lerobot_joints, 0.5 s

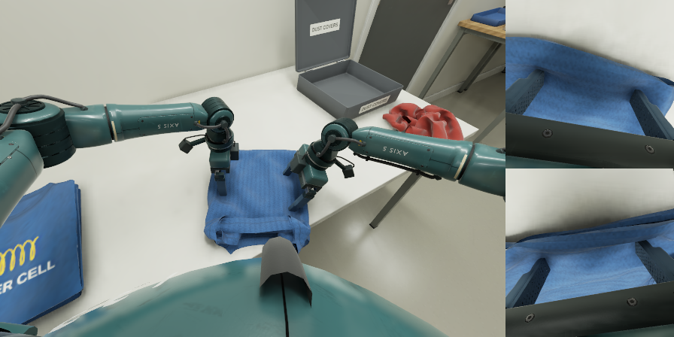R joints 73 30 -94 85 -87 60 -48, 480 -58 823, -5 38 -92, -99 -14 -1, 109. L joints 77 27 -97 80 -100 76 -29, 511 132 822, 0 1 -100, 99 12 0, 110. Torso joints 398. Base. Head 6 49. Camera 106 8 1323, 66 7 -75, 10 -99 0
{"right_j1.pos": 72.6, "right_j2.pos": 30.5, "right_j3.pos": -93.6, "right_j4.pos": 84.7, "right_j5.pos": -87.1, "right_j6.pos": 60.1, "right_j7.pos": -48.0, "right_grip.pos": 99, "left_j1.pos": 77.4, "left_j2.pos": 27.2, "left_j3.pos": -97.2, "left_j4.pos": 79.9, "left_j5.pos": -99.5, "left_j6.pos": 76.1, "left_j7.pos": -28.7, "left_grip.pos": 100, "t1.pos": 397.7, "forward.pos": 0.0, "left.pos": 0.0, "turn_left.pos": 0.0, "pan.pos": 5.8, "tilt.pos": 48.7}

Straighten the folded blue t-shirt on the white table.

{"right_j1.pos": 72.1, "right_j2.pos": 29.9, "right_j3.pos": -92.8, "right_j4.pos": 79.7, "right_j5.pos": -83.3, "right_j6.pos": 64.1, "right_j7.pos": -61.0, "right_grip.pos": 100, "left_j1.pos": 76.7, "left_j2.pos": 27.8, "left_j3.pos": -97.4, "left_j4.pos": 85.2, "left_j5.pos": -101.2, "left_j6.pos": 76.5, "left_j7.pos": -15.3, "left_grip.pos": 100, "t1.pos": 397.1, "forward.pos": 0.2, "left.pos": -0.2, "turn_left.pos": 0.0, "pan.pos": 5.8, "tilt.pos": 48.7}
